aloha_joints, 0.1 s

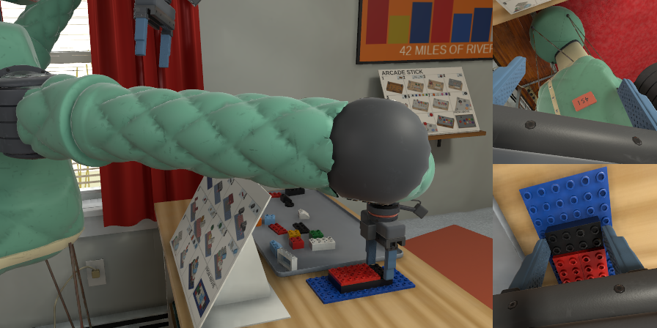R joints 92 67 -111 106 -96 70 59, 724 -448 839, 1 0 -100, -34 -94 0, 63. L joints 142 23 -98 127 149 -65 42, 364 -91 1310, -21 -15 -97, -72 -65 26, 110. Torso joints 672. Base. Camera -42 -1020 1336, 55 79 -27, 82 -58 -2
[2.484, 0.397, -1.719, 2.223, 2.603, -1.143, 0.726, 1.00, 1.598, 1.166, -1.933, 1.843, -1.669, 1.222, 1.036, 0.57, 0.672, 0.000, 0.000, 0.000]

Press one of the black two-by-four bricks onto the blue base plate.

[2.483, 0.397, -1.719, 2.223, 2.603, -1.142, 0.726, 1.00, 1.599, 1.165, -1.933, 1.842, -1.667, 1.224, 1.035, 0.65, 0.672, 0.000, 0.000, 0.000]
